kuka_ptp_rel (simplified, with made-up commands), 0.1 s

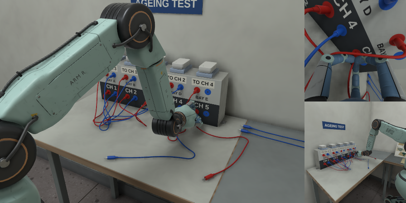R joints 8 47 108 -18 -59 66, 657 -36 54, 95 12 -29, 26 -84 48, 1, tips 0 -9 133, 5 3 131, -8 6 134. Torso joints 218. Base. Camera -153 -468 546, 71 56 -43, 61 -79 -3

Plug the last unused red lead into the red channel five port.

PTP_REL {A1 0.29, A2 -0.91, A3 1.79, A4 -0.17, A5 -0.87, A6 -0.18}
GRIP(13.4)
SET_thumb({thumb_x 0.0, thumb_y -4.1, thumb_z 0.2})
SET_index({index_x 3.3, index_y 2.4, index_z 0.8})
SET_middle({middle_x -4.1, middle_y 2.5, middle_z 0.7})
